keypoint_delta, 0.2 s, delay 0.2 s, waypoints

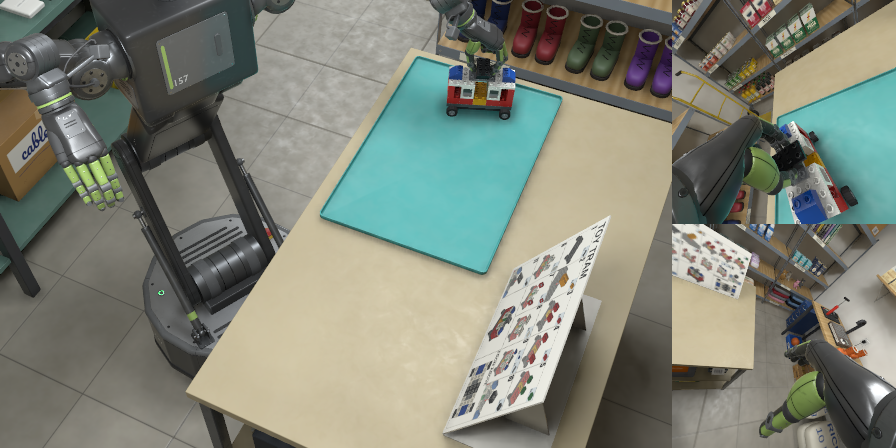R -426 1060 954, 0 100 0, 58 0 -82, 96, tips 15 -12 123, 21 106 124, 4 106 125, -13 107 122, -28 104 102. L 321 1374 1566, 0 100 0, -99 0 11, 28, tips 15 -25 124, 23 -69 126, 6 -69 125, -10 -40 65, -21 -39 59. Base. Camera 2323, -2 78 62, 100 3 0

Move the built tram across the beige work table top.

R500500500t500500500 L501500500517501498482501502t503471489i499513495m499514494r500500498l501500497 B500500500
